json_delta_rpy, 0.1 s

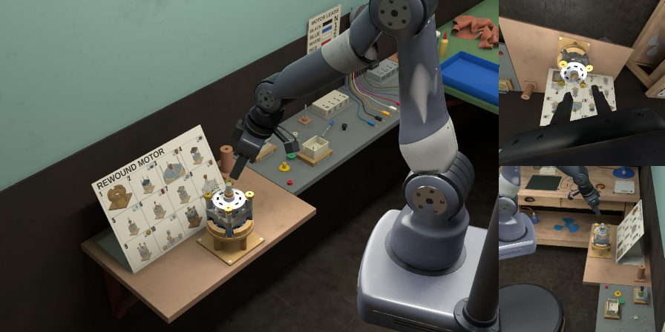R 488 -44 256, 37 3 -93, -8 100 0, 38. Base. Camera 54 1064 1189, 27 -74 -62, -94 -34 -1

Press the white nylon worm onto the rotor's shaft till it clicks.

{"arm": {"position": {"x": -1.0, "y": 0.0, "z": -0.4}, "rotation": {"roll": 0.1, "pitch": -0.5, "yaw": 0.0}, "grip": 0.71}}
